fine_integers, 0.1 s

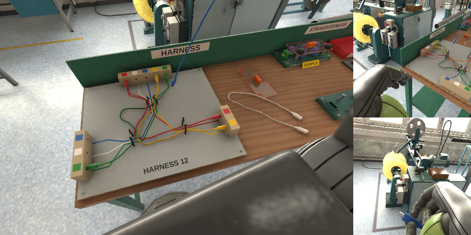R 411 -242 609, 43 32 -85, 80 -57 19, 0, tips 18 36 106, 19 57 108, 7 45 63, -10 43 56, -22 42 51. L 392 454 260, -34 -50 -80, -77 64 -8, 96, tips 15 12 123, 21 -106 124, 4 -106 125, -13 -107 122, -28 -104 102. Base. Head -23 57. Camera 86 -25 486, 51 -21 -84, -39 -92 0
41144,-24179,60902,-25852,-14118,-8424,0,1782,3578,10601,1865,5653,10816,680,4463,6262,-973,4263,5573,-2186,4158,5087,39230,45357,26031,10516,-23262,4564,9600,1503,1199,12308,2110,-10565,12424,401,-10619,12530,-1255,-10691,12154,-2814,-10436,10223,0,0,0,-3979,9887

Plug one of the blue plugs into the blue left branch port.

41294,-23977,60855,-25872,-14151,-8368,0,2132,5771,9063,2353,3470,9156,681,4471,6263,-979,4245,5587,-2151,4158,5086,39265,45416,25905,10531,-23249,4550,9600,1499,1195,12310,2112,-10563,12425,401,-10617,12531,-1257,-10692,12153,-2816,-10435,10223,-71,-115,-4,-3966,9884
